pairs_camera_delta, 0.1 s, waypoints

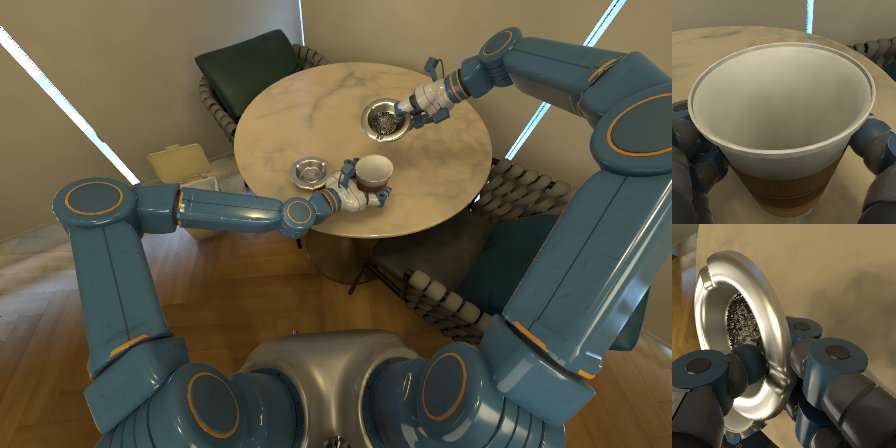R 160 -249 654, -65 21 73, 74 1 67, 0, tips 0 -15 114, 16 1 116, -17 1 116. L 82 -105 670, 76 -43 49, 64 64 -42, 69, tips 0 47 115, 14 -45 117, -16 -43 117. Camera 1331, 0 -54 -84

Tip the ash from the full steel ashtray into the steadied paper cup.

R: position x=-9 y=+4 z=-3 rotation rx=+1.8 ry=-2.1 rz=-5.8 thumb thumb_x=+0 thumb_y=+14 thumb_z=-9 index index_x=-1 index_y=-12 index_z=-8 middle middle_x=+2 middle_y=-12 middle_z=-9 | L: position x=+0 y=+0 z=+0 grip=-14 thumb thumb_x=+0 thumb_y=-2 thumb_z=+1 index index_x=+1 index_y=+2 index_z=+0 middle middle_x=+0 middle_y=+2 middle_z=+0
